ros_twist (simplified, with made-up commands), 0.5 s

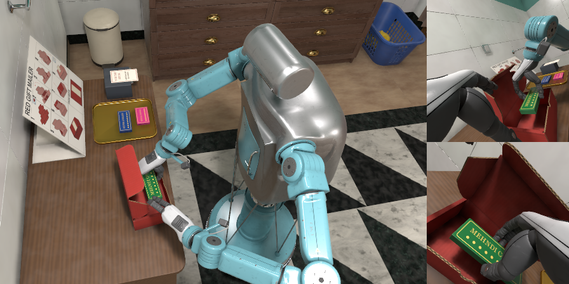R 499 37 93, 2 0 -100, 99 12 2, 43, tips 15 14 124, 21 72 126, 4 72 126. L 459 210 170, 16 -60 -78, -65 53 -54, 96, tips 15 12 123, 22 -106 124, 4 -106 125. Base. Camera 534 763 1234, -20 -59 -78, -97 22 8

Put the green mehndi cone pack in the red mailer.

right_twist: {linear: {x: 0.012, y: 0.027, z: -0.094}, angular: {x: 0.00, y: 0.00, z: 0.00}}
right_gripper: {position: 0.028}
right_thumb: {thumb_x: 0.000, thumb_y: 0.000, thumb_z: 0.000}
right_index: {index_x: 0.000, index_y: 0.000, index_z: 0.000}
right_middle: {middle_x: 0.000, middle_y: 0.000, middle_z: 0.000}
left_twist: {linear: {x: 0.000, y: 0.000, z: 0.000}, angular: {x: 0.00, y: 0.00, z: 0.00}}
left_gripper: {position: 0.096}
left_thumb: {thumb_x: 0.000, thumb_y: 0.000, thumb_z: 0.000}
left_index: {index_x: 0.000, index_y: 0.000, index_z: 0.000}
left_middle: {middle_x: 0.000, middle_y: 0.000, middle_z: 0.000}
cmd_vel: {linear: {x: 0.000, y: 0.000}, angular: {z: 0.000}}
